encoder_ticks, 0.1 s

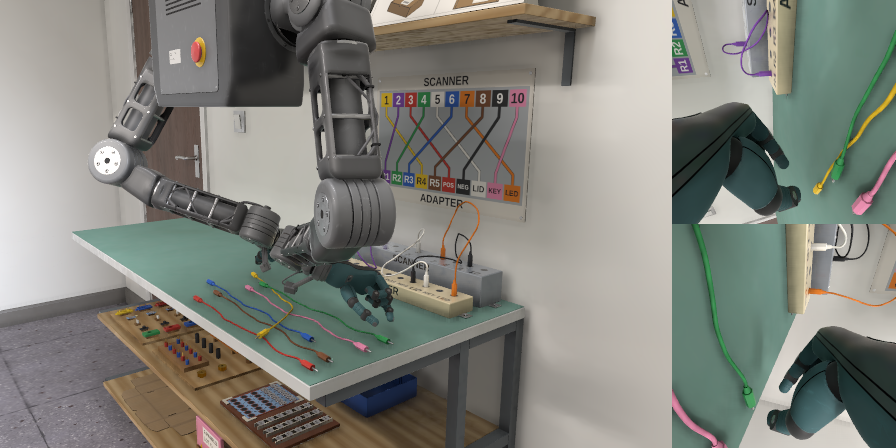R joints -11 26 -69 102 -55 -108 53, 194 -210 47, -3 -82 -57, 100 -3 0, 12, tips 15 28 124, 15 66 125, 7 43 74, -10 40 66. L joints -34 15 -46 108 -77 -89 40, 188 206 75, 0 83 -56, -100 0 1, 12, tips 15 -28 124, 15 -66 125, 6 -44 74, -10 -41 66. Torso joints 526. Base. Camera -510 -971 444, 60 77 -20, 79 -61 0
1922,2349,1262,3208,1424,817,2645,12,15,28,124,15,66,125,7,43,74,-10,40,66,1659,2221,1528,3276,1171,1032,2500,12,15,-28,124,15,-66,125,6,-44,74,-10,-41,66,526,0,0,2048

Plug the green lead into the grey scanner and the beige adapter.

1887,2308,1316,3136,1392,875,2664,12,15,28,124,15,66,125,6,43,74,-10,40,66,1659,2220,1528,3276,1171,1032,2500,12,15,-28,124,15,-65,125,6,-44,74,-10,-41,66,526,0,0,2048
